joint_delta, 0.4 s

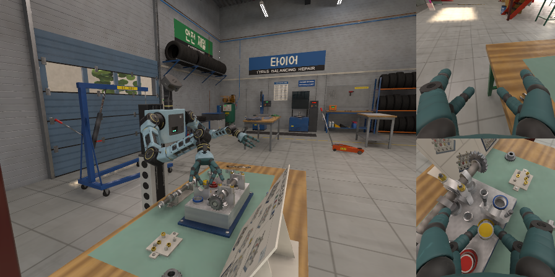R joints 35 36 -9 88 2 -97 144, 579 -501 138, 34 -57 -75, -86 -51 0, 112, tips 19 -66 131, 19 66 131, -19 20 132, -19 -20 132. L joints 13 50 -13 113 34 -48 112, 607 296 145, 87 -15 -47, -17 -99 0, 112, tips 19 66 131, 19 -66 131, -19 -28 131, -19 29 131. Torso joints 677. Base. Camera 942 -1271 463, -41 90 -17, 91 41 -1

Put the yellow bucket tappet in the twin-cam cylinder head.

R497508496469517533501499m500483495r500517494 L499500500500499501500500i500500500m500499500r500500500 B500500500
